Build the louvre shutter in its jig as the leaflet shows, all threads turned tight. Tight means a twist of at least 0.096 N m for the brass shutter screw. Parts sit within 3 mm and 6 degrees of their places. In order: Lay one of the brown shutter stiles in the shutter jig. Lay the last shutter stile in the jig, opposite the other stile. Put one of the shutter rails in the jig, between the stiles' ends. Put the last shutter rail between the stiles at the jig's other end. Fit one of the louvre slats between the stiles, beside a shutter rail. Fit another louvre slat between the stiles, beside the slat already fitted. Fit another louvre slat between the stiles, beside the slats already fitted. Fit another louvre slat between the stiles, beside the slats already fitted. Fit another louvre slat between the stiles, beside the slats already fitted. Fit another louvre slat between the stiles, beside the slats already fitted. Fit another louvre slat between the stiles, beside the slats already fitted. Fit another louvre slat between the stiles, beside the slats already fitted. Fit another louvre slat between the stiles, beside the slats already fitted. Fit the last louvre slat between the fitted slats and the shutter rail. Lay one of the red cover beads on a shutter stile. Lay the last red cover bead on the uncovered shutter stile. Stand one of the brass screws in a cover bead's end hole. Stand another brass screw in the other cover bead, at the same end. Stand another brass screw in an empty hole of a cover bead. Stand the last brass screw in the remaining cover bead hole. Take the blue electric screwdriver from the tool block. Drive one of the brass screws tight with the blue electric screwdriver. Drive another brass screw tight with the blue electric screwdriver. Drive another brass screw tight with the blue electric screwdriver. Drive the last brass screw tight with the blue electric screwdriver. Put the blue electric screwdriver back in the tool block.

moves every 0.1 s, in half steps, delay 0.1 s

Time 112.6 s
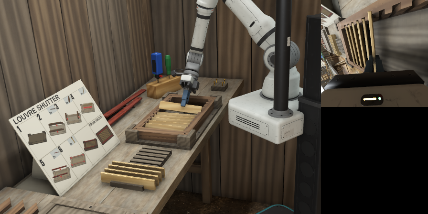C522 R509683697471577443528564572007e552553709

R491524479
R491522481
R495512489
hold
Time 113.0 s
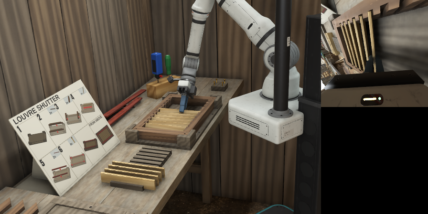C522 R507689693476577441528564572007e547557709

R500500497
hold
R500500497500500500510
R500500497500500500509
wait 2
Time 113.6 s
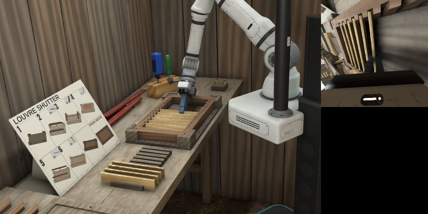C522 R507690692477577441528564572011e547557709

R500500500
hold
hold
R507478516
R511458529
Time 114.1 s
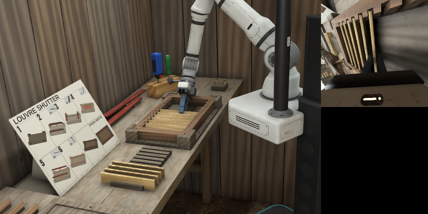C522 R507690692477577441528564572016e547557709

R507452513501500499500
R495460480506500497500
R477476439510500496500
R467488413511500495500
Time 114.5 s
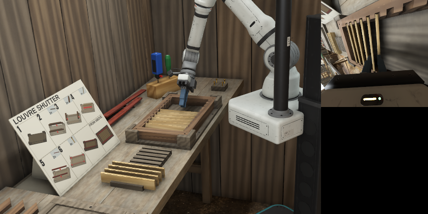C522 R507681692477579443529562573016e552551705

R463496397511500495500
R460496394513500496500
R463498394514500495500
R461498396514500495500
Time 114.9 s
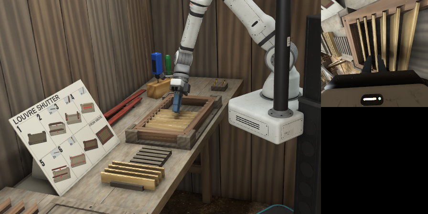C522 R501680674480584449530555578016e549546689

R461498396514500495500
R461500396514500495500
R463500394516500493500
R463502394516500493500
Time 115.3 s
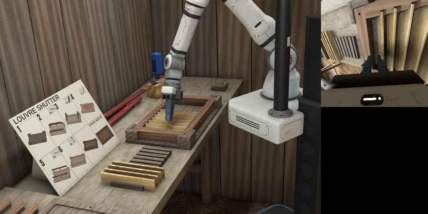C522 R492680650484590460533543584016e546545672

R464504396519500493500
R466506397519500493500
R464506396519500493500
R464506396519502493500
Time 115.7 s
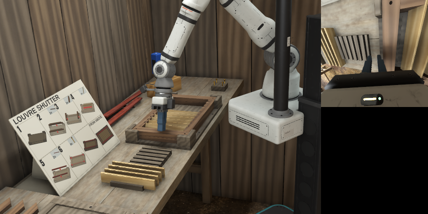C522 R485681628489595472534530589016e543548656

R464506396519502493500
R464508396517502492500
R464508396516502493500
R463508397516500493500
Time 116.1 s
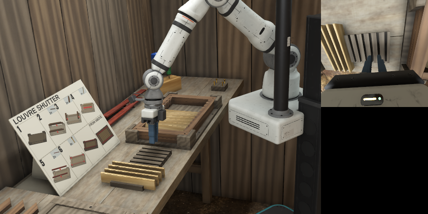C522 R478682606494599485536516592016e540555640

R463506397516500493500
R464506399516500493500
R471506414513500496500
R477506436509500497500
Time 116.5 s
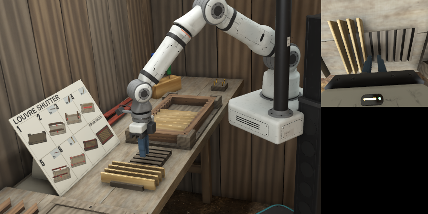C522 R471684587499600495536505593016e535567625

R487502466504500499500
hold
hold
hold
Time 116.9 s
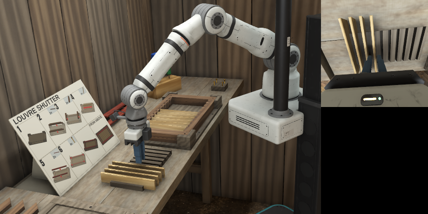C522 R468684579500600500536500593016e534574619

R501516499
R501530499
R501538499
R500530500
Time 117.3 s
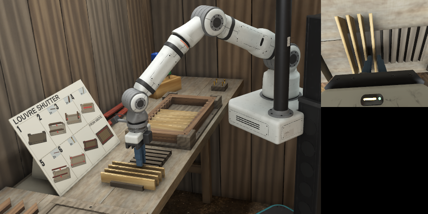C522 R468688578500600500536500593016e533576619

R500518500
hold
R500500500
R501500501500500500484
hold
